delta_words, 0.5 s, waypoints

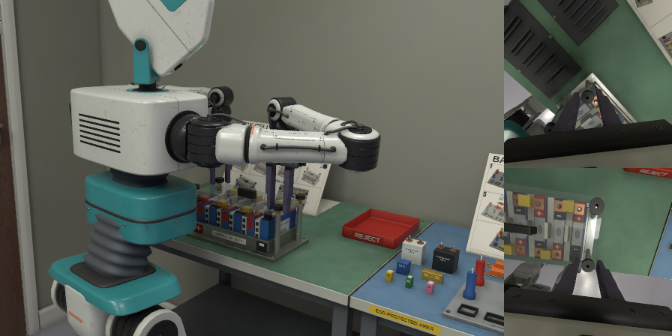R 82 433 1330, 0 100 0, 81 0 -59, 38. L -89 434 1593, 0 100 0, 94 0 35, 38. Base. Camera 1399, 1 24 97, 100 -3 0

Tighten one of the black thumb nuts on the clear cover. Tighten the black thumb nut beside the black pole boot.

R right 0 ccw 21 close 23 L right 0 ccw 23 close 23
